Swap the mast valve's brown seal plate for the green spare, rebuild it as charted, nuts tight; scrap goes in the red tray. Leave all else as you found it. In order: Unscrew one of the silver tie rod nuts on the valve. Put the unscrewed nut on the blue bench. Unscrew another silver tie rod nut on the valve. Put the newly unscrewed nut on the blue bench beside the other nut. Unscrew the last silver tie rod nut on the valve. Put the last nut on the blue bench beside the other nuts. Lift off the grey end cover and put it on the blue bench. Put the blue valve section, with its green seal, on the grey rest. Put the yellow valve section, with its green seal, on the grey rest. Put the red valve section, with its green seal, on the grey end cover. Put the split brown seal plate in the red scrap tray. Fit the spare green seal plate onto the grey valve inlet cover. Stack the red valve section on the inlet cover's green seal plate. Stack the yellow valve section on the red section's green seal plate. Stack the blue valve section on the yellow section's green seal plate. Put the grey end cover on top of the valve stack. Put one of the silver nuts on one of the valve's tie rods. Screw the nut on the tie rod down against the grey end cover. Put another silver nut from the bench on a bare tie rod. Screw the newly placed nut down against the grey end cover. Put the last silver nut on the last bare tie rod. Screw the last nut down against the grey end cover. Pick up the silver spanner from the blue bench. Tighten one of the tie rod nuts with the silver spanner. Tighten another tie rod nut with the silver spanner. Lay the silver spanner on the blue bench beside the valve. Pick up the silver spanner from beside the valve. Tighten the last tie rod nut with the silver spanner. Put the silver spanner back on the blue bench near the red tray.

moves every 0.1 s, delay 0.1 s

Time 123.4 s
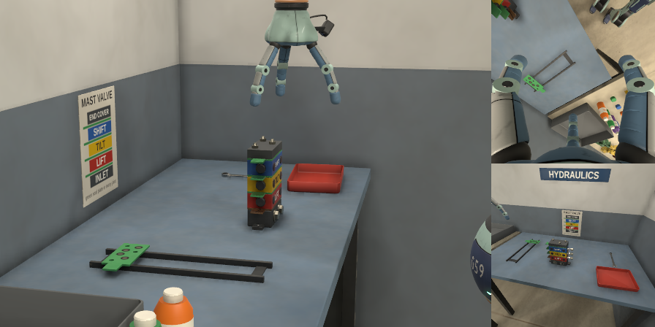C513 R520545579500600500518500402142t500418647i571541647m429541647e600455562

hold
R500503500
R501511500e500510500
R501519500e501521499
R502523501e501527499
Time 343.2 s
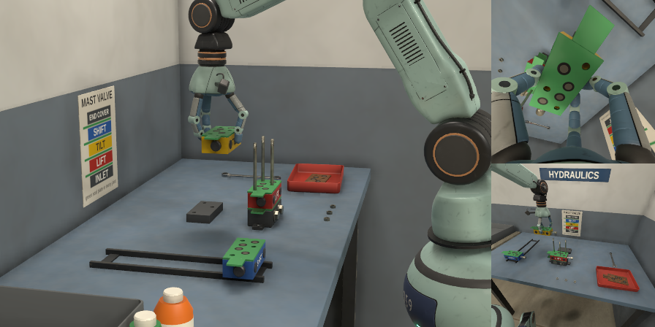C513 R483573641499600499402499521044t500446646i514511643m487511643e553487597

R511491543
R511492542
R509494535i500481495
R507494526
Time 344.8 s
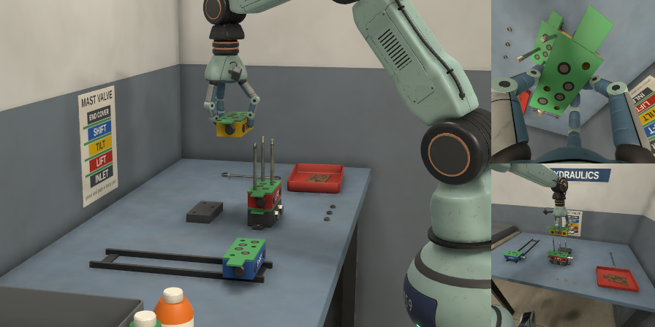C513 R488571665500600500403500522044t500446646i514511644m487511643e551492607

R518497498
R527497498500500500500m500481495
R533497497
R530500497500500500500
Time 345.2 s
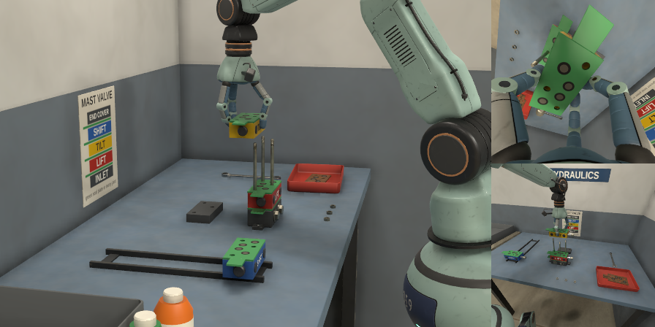C513 R499571664499600500403499522044t500446646i514511644m487511644e557487604

R524503498500500500500i484488489m515487489
R513505499
R505505499
R500504500i491486492m511485490
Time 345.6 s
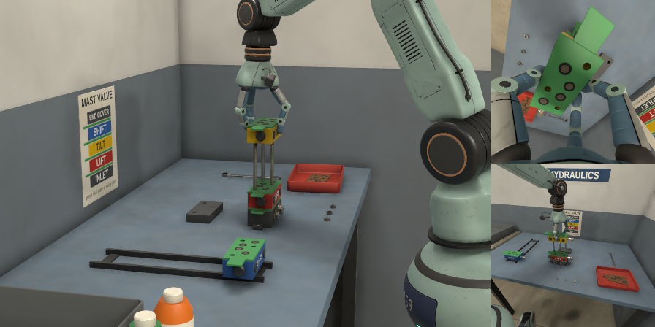C513 R505575664498600500403498522041t500447647i509513642m491513642e560485602

R500503499
Ri494485492m509484491
hold
R500496500i494484493
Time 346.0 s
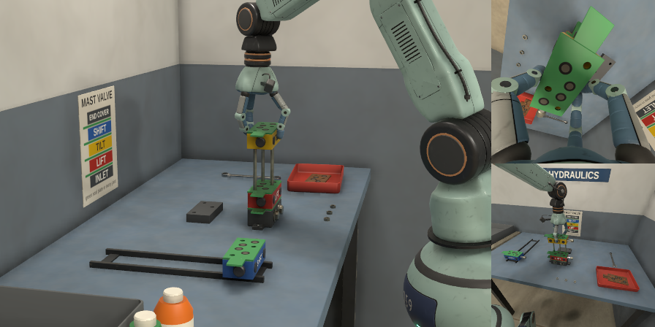C513 R505577664498600500403498522040t500447647i509513641m491513642e560485602

hold
Ri495484493m508483491
hold
R501497500499500500500
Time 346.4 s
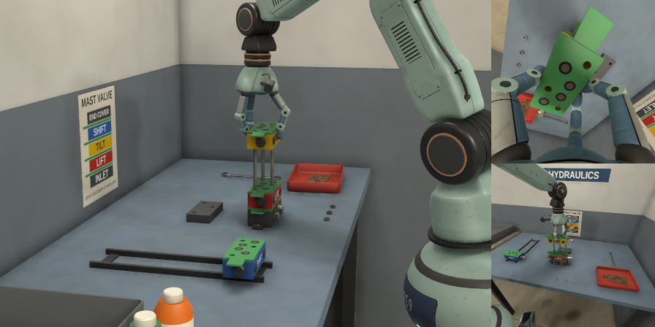C513 R505577664498600500403498522040t500447647i509513641m491513642e560486602

R501500500
R501503500498500500500i495483493m507483492
R501503499
R502501500
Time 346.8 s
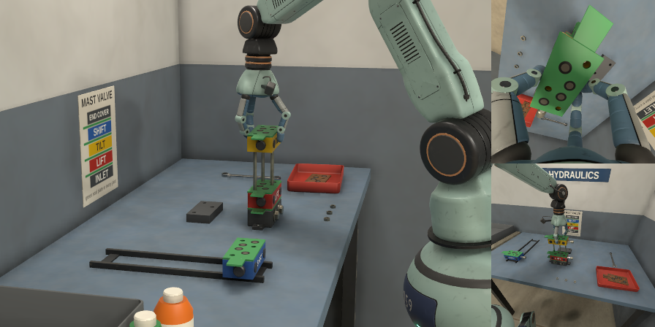C513 R505579664497600498403498523040t500447647i509512642m491513642e559486603

Ri496483493m506483492
hold
R500496499
Ri497483494m505482492
R500499499499500500500
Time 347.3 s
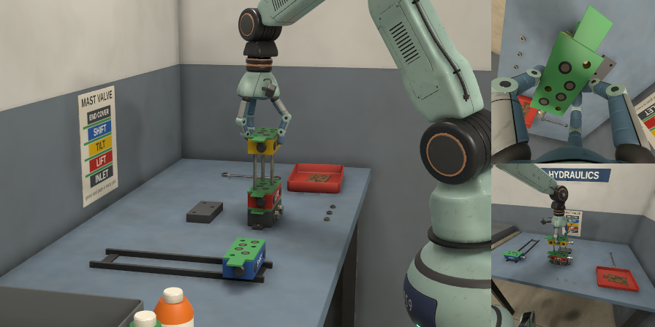C513 R505580664497600498403498523040t500447647i510512642m491513642e559486603

R500504500
R500508500499500499500
R500509500
R500505499i498483495m504482493
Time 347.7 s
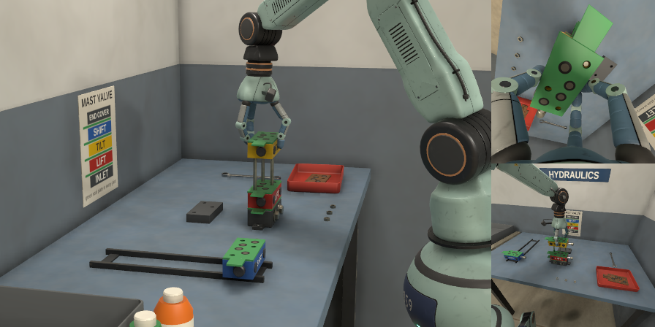C513 R505584664497600497403498523040t500447647i510512642m491512642e558487605

hold
hold
hold
Ri499482495m503482493
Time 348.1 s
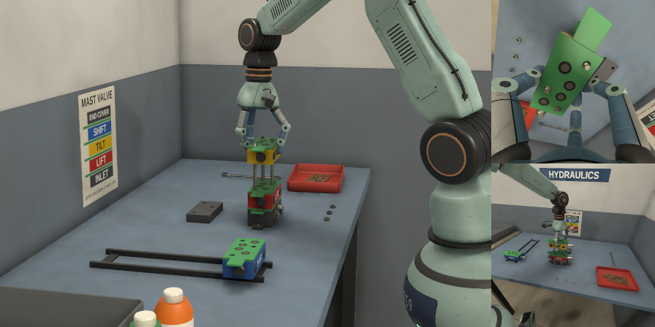C513 R505586664497600497403498523041t500447647i510512642m491512642e558487605

hold
R501495500
hold
Ri499482495m502481494
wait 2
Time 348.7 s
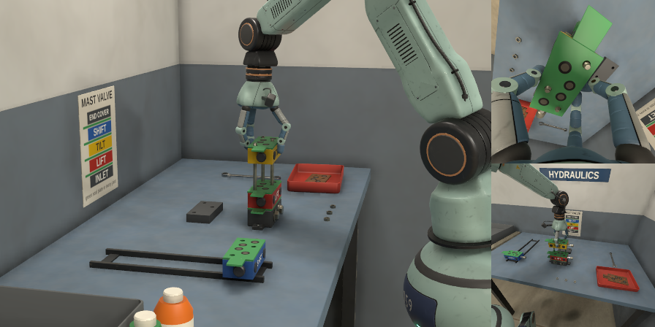C513 R505585664497600497403498523041t500446647i510512642m490512642e558487605

R501503500i500482495
R501510500
R501517499
R501522499i501482496m502481494
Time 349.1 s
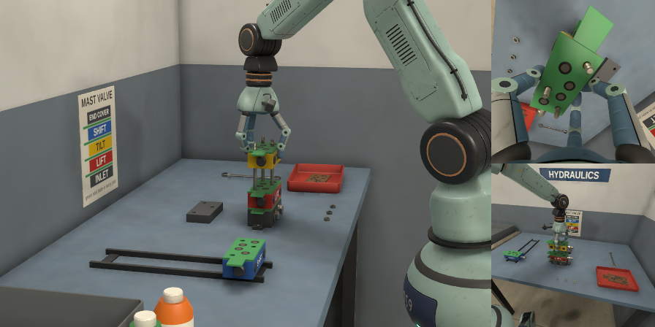C513 R505591664497600497403498523041t500446646i510512642m490512642e556489607

R501522499
R502519499
R501512500
R501510499500500500500t500523497i499489497m503488495
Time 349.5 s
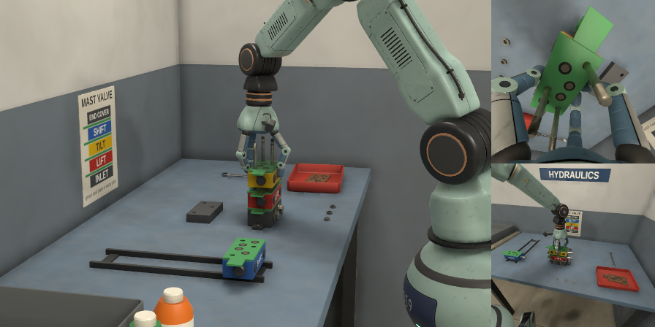C513 R505601664497600497403498523041t500446646i510512643m490512643e553491610

R501505499t500508500i500496499m501496499
Rt500499500i501501500m499501500
Rt500497500i503501500m497501500
Rt500495500i505501501m495501501
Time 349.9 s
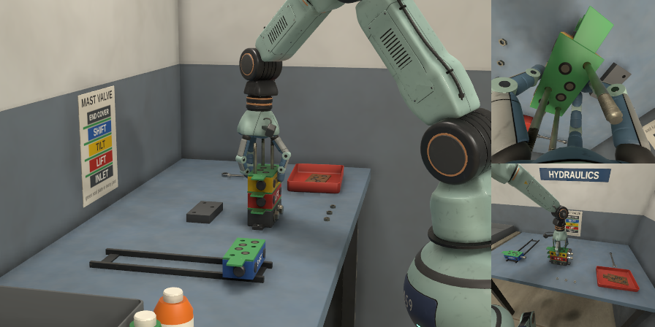C513 R505602664497600497403497523045t500444647i510514642m489514643e553492610

Rt500484500i532514503m469514503
Rt500477499i548523501m452523501
Rt500479498i539517501m461517501
Rt500485497i518506500m482506500
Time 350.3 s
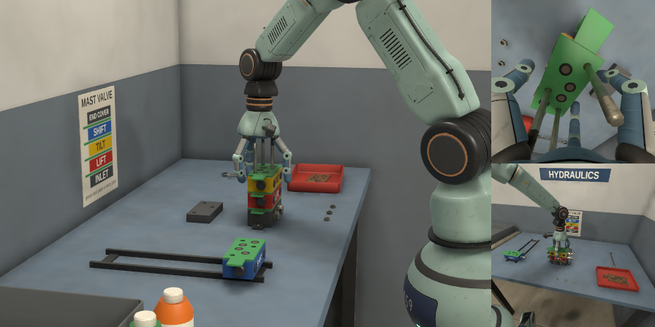C513 R506602664497600497403498523117t500421646i551532646m449532646e553492610

Ri502499501
Rt500497499i498498501m502498501
hold
Rt500502501m501499500
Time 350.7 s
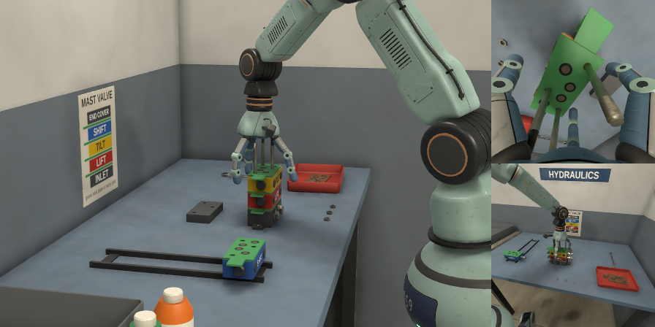C513 R505602664497600497403498523122t500416645i553531647m447531647e553492610

hold
Rt500504501
Rt500504501
hold
Rt500502501
Rt500502501
hold
Rt500501501
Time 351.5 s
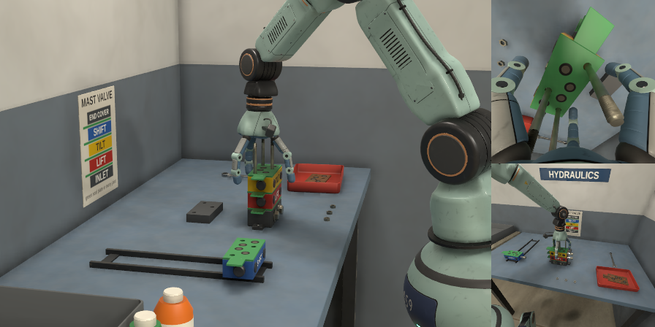C513 R505602664497600497403498523119t500421647i553531647m447531647e553492610

hold
hold
hold
hold
Rt500499500
hold
Rt500499499
Rt500499499
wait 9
Rt500501500
hold
hold
Rt500501501
hold
hold
hold
hold
Rt500499500
hold
Rt500499499
Rt500499499
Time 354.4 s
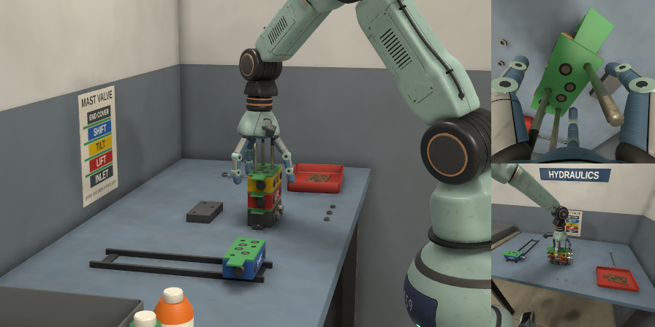C513 R505602664497600497403498523120t500419646i553531647m447531647e553492610

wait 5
R500501501
hold
hold
Rt500501500
hold
R500496500
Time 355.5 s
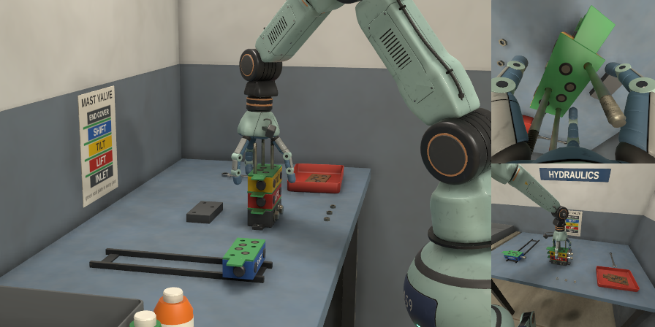C513 R505602664497600497403498523119t500420646i553531647m447531647e553492610

R500489500t500501501
R499481495t500502501
R499474484t500505501
R498477470t500507500
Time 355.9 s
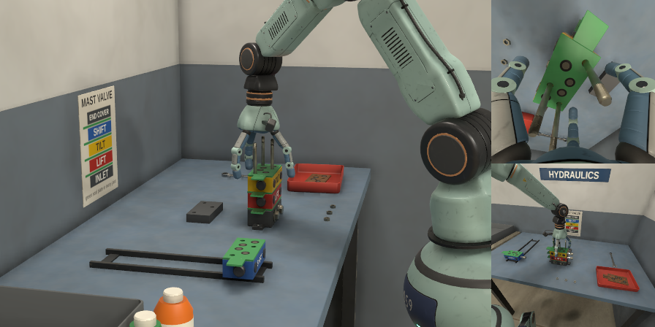C513 R505596663497600497403498523118t500422647i553531647m447531647e556488606

R496492455500499499500t500509500
R495504447t500509499
R495509443500500499500t500509499
R495510443t500507500
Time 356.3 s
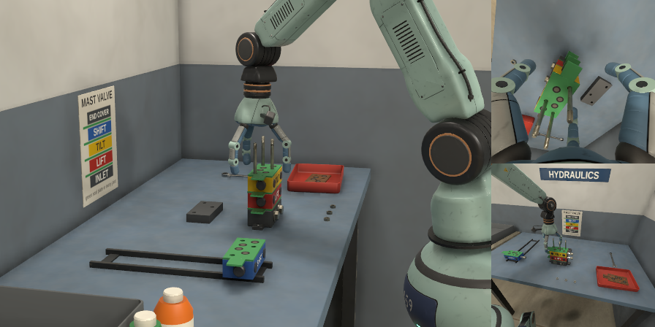C513 R504593642498600498402498522111t500433647i553531647m447531647e560483594

R495510442500499500500t500504500
R496509443500499500500
R496509443
R495510443500499499500
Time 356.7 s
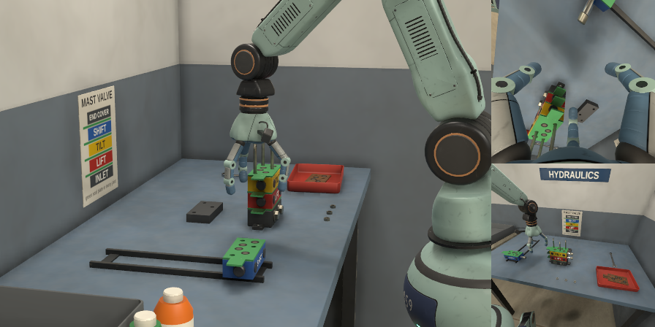C513 R503598617498600499402499522107t500439647i553531647m447531647e564481585

R495510443
R495510444
R495509444
R495509446500499500500
